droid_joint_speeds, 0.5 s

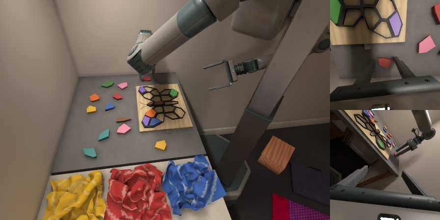R joints -46 23 -25 116 118 -1 12, 233 -86 56, 74 54 -41, 65 -39 65, 128. L joints 40 22 -65 84 45 -86 17, 564 119 23, 0 0 -100, 59 81 0, 72. Torso joints 927. Base. Camera -126 853 691, 42 -59 -69, -78 -62 5

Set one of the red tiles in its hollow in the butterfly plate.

[0.00, 0.00, 0.00, 0.00, 0.00, 0.00, 0.00, 0.00, -0.01, -0.02, 0.00, -0.09, -0.01, 0.06, -0.03, 0.44, 0.000, 0.000, 0.000, 0.000]
